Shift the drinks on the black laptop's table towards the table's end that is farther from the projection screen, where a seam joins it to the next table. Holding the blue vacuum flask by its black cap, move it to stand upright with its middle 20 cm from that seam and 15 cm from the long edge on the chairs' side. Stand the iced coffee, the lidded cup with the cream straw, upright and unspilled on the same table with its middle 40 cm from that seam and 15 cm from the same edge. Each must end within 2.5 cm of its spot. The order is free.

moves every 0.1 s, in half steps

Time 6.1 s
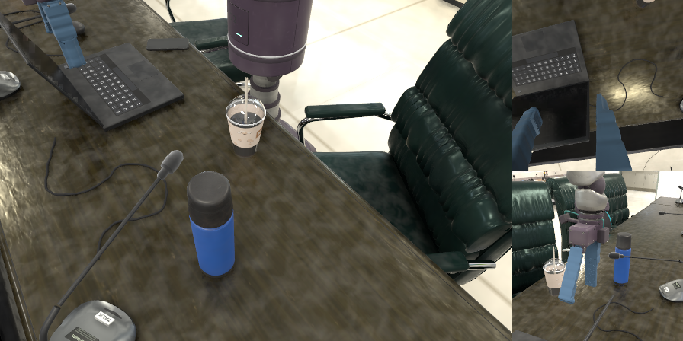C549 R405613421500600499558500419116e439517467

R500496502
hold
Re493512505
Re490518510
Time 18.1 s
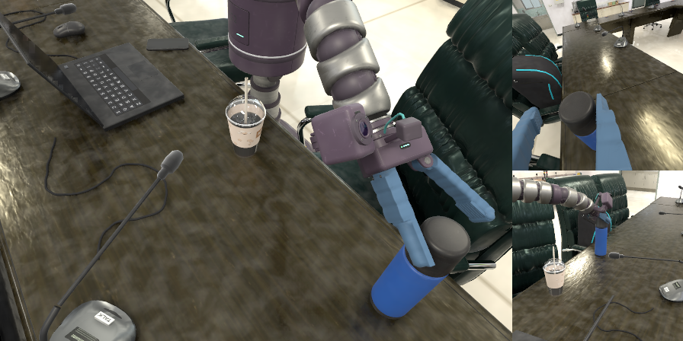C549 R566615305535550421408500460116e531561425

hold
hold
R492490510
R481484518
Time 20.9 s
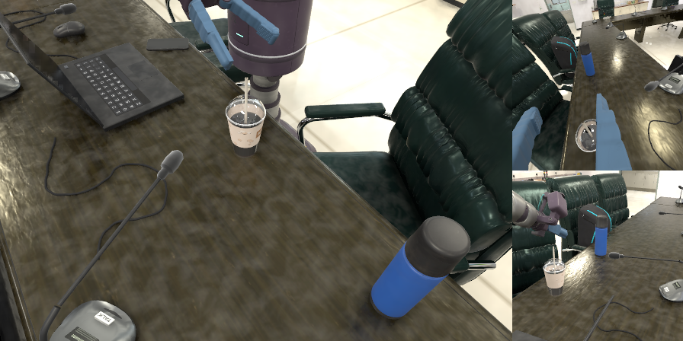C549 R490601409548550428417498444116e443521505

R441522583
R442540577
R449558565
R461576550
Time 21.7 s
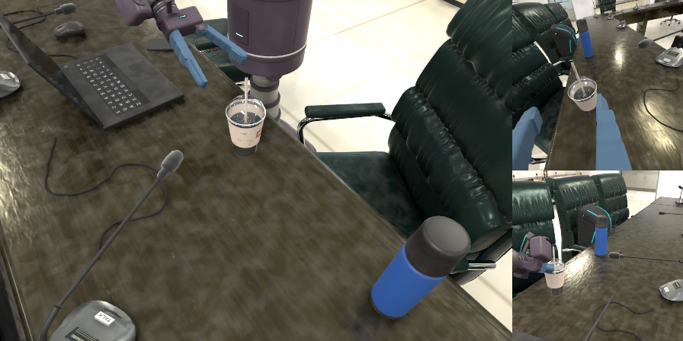C549 R475632429550550429418500442116e427543519

R494568509502500502500
R495546507
R499522504
hold
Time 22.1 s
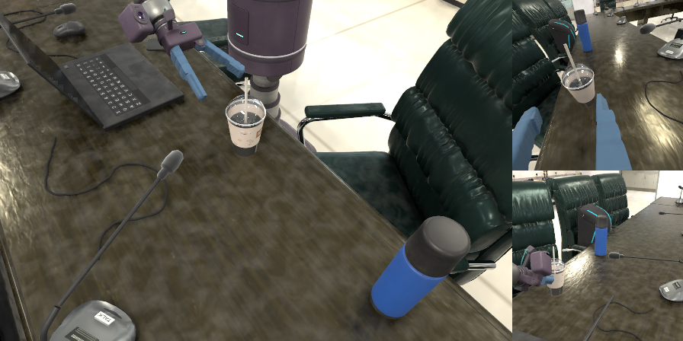C549 R474641430550551430419500442116e426552517

R502500502
hold
hold
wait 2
R504498497
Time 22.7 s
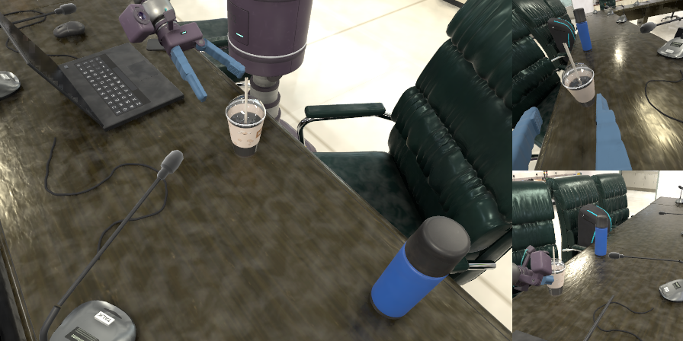C549 R474641430550551430418500442116e426552517

hold
hold
hold
R507502493e500502482
R515510483e504506467
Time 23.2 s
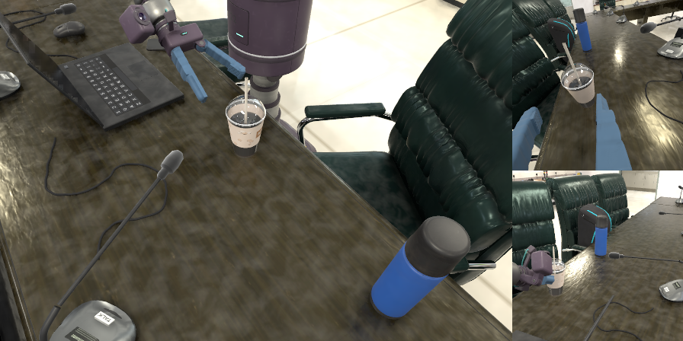C549 R475642429550551430418500442116e426552516

R524520469e514516455
R528526458e519522441
R533532451e526524434
R533530451e528524435
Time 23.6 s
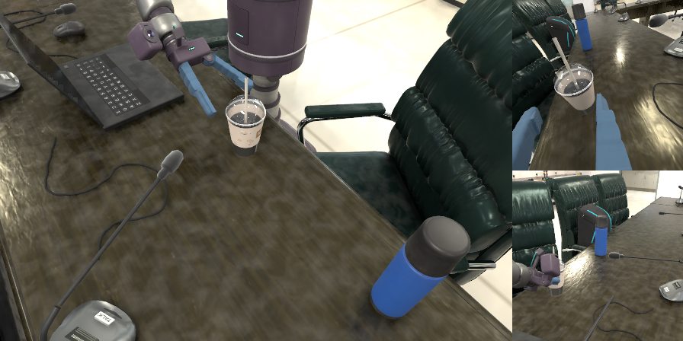C549 R481648420551551431419501441116e430556502

R533528451e532524437
R535530450e536524434
R537528458
R534524467
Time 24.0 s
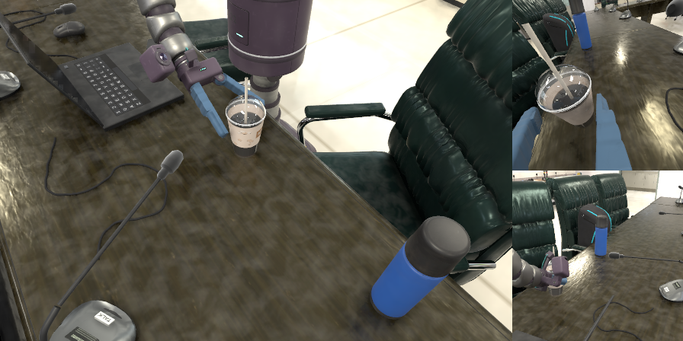C549 R489655410551551431419501441116e438561488

R529514480
R521508494
R513502502
hold
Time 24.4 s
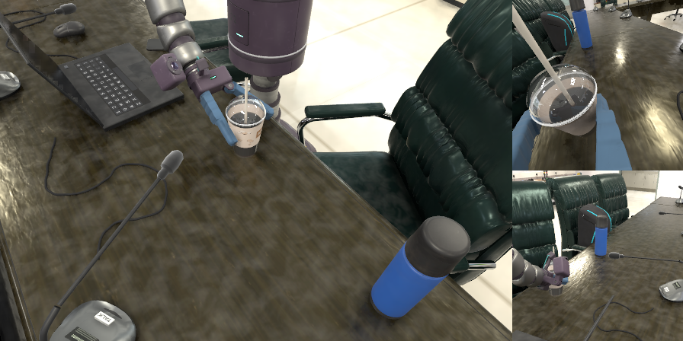C549 R494658407550551430419500442116e442565485

hold
R500496502500500500460
hold
hold
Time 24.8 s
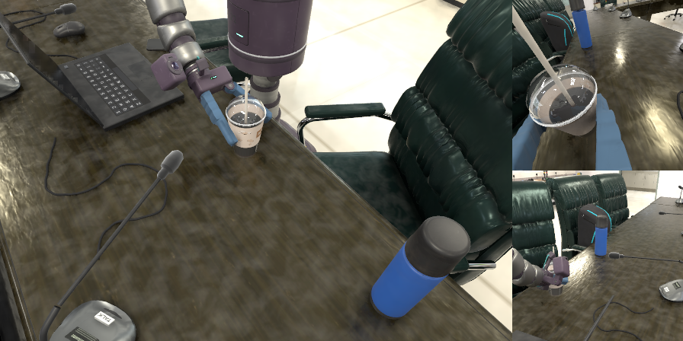C549 R494658407550551430419500442095e442564485

hold
hold
hold
hold
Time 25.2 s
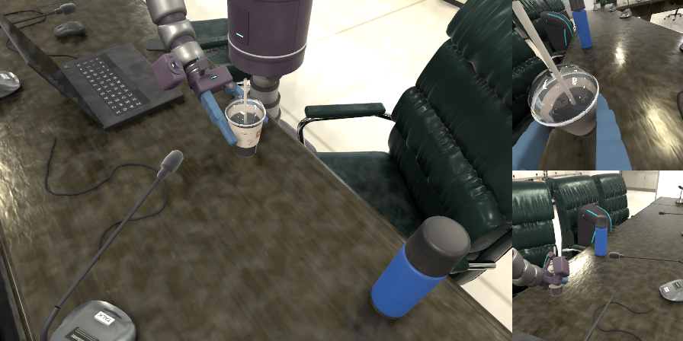C549 R494658407550551430419500442084e442565485

R498486502
R498474502
R500464502e493474503
R502464502e492474500
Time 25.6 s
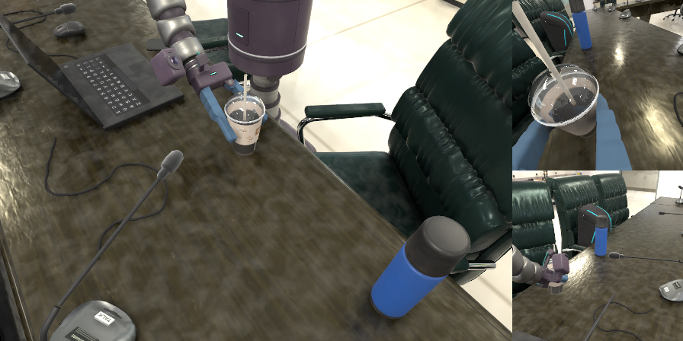C549 R493655407549552430418499442084e441561487

R502474502
hold
R501496504500500500500
R501496504
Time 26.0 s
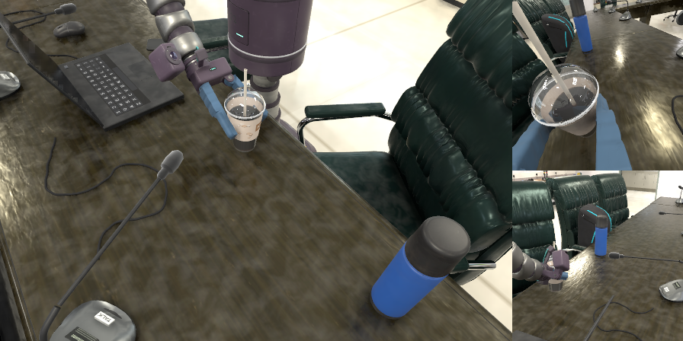C549 R493652407549552430418499442084e441559488

hold
R502494502
R505496495502500498500
R513496485
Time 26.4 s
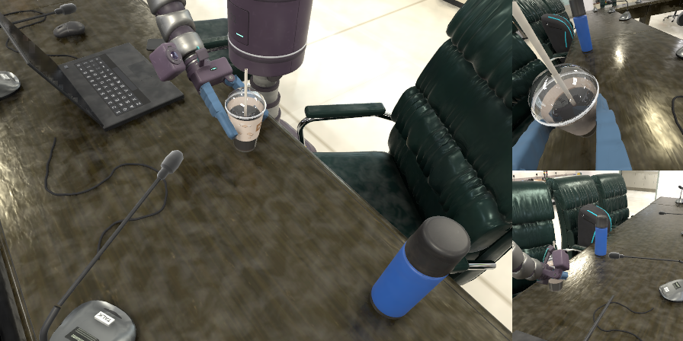C549 R494652406550552430418500442084e441559487

R523496471
R534494457500502500500e537494450
R545494440500504500500e553494439
R553492427500504500500e570500429
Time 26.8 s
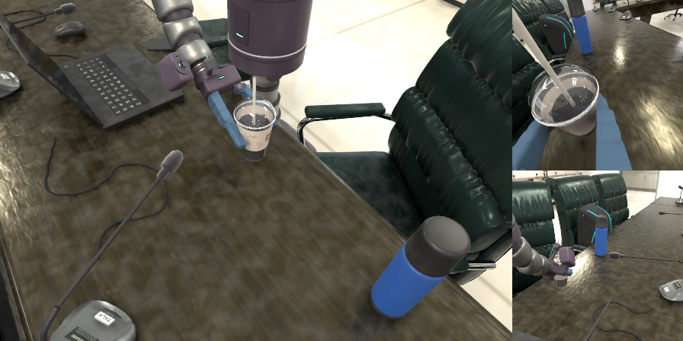C549 R501652397550552430418501442084e449559476

R556494422500504500500e576496430
R556494422500506500500e581498433
R556492422e585504437
R554492420498506502500e588502440
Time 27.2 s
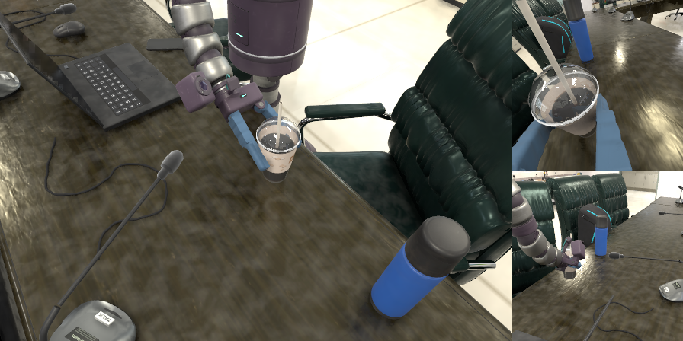C549 R514652379550552430418501443084e467558460

R556494420500508502500
R556494420
R556492420500506500500
R554490420498508500500
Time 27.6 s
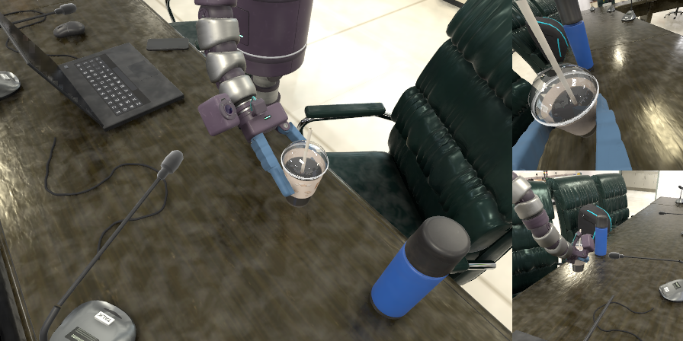C549 R527652361548552429417501445084e486559446

R549492429
R541498441
R530508457
R517520474
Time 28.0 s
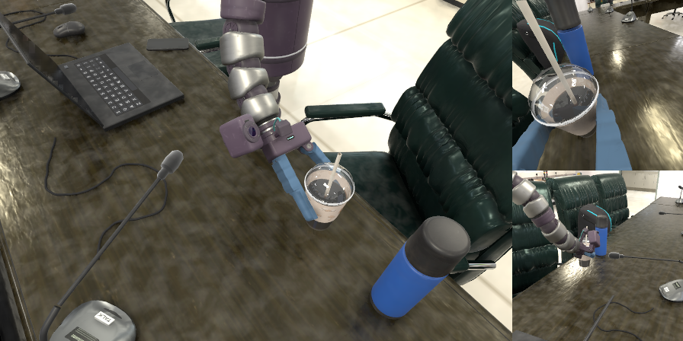C549 R536654347546552428416501446084e501563438

R508522488498504498500
R500516500
R498504502500502500500
hold
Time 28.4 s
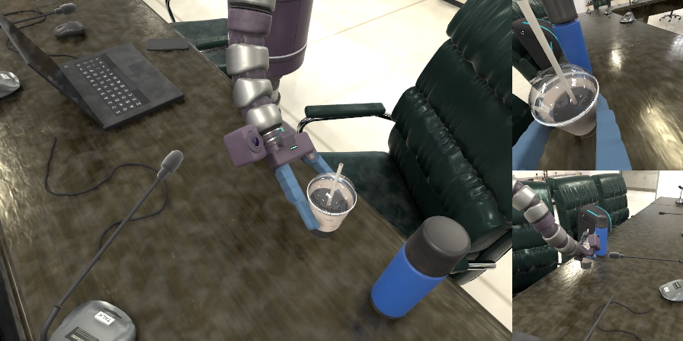C549 R538657345545551427415501448084e504569438

hold
hold
R499502504500500500532
hold
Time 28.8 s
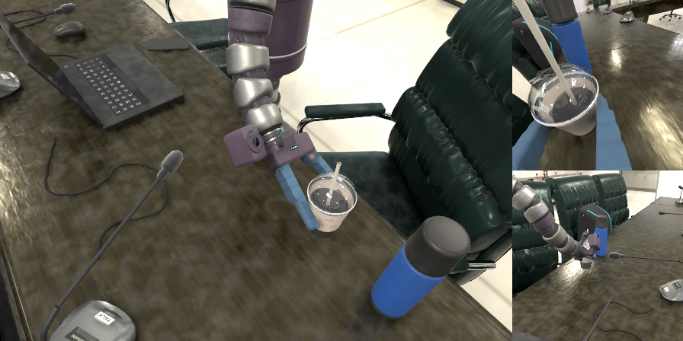C549 R538658346545551427415501448088e504569438

hold
hold
R500496502
hold
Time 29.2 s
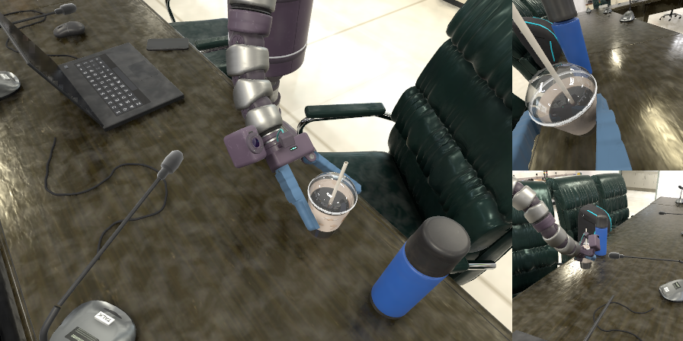C549 R538658346545551427415501448116e504569438

R494494503
R485488507
R472476522500500502500
R461462540
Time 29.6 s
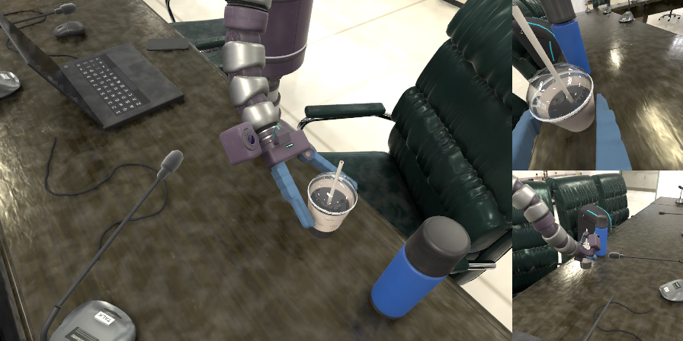C549 R534656347544552427414500448116e501566439

R454450556
R452444566
R455440572
R458444565
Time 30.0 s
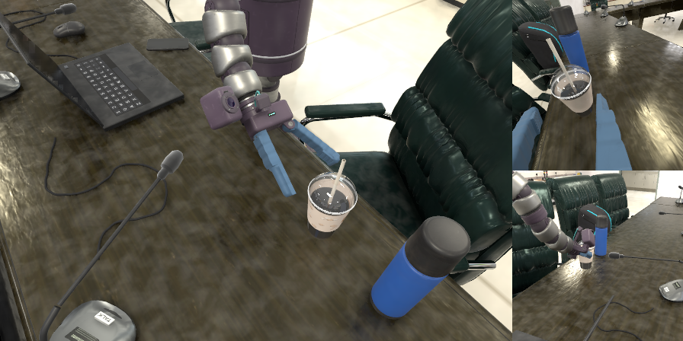C549 R524646361543552426414500450116e485555451

R466454554
R476468535
R488482521
R496488509
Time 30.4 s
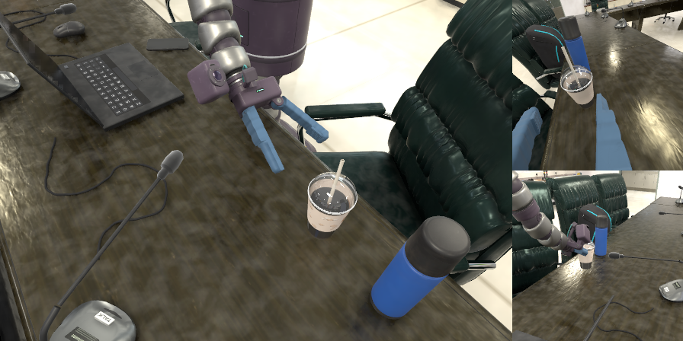C549 R519639369544552427414500449116e475549459

R499494504500498500500
hold
hold
hold
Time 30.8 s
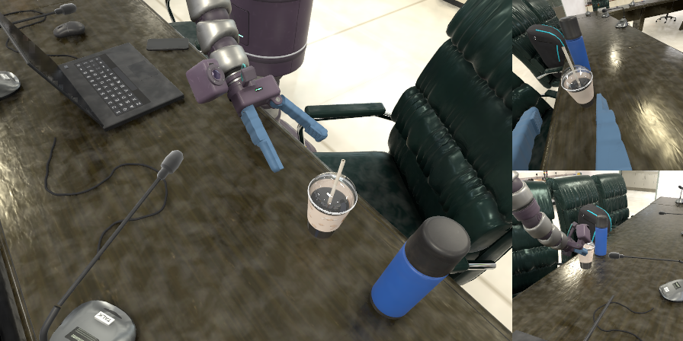C549 R518639369544552427414500448116e474549459

hold
hold
hold
hold
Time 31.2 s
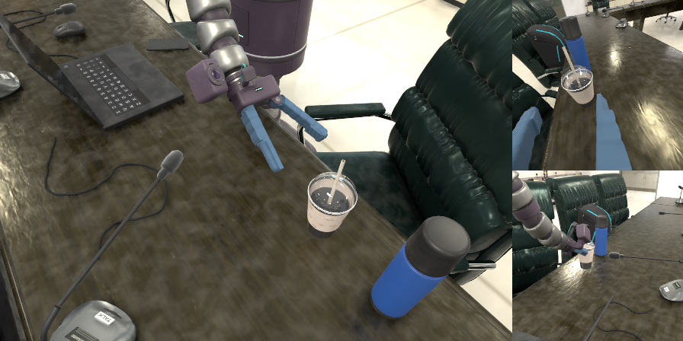C549 R518639369544552427415500448116e474549459

hold
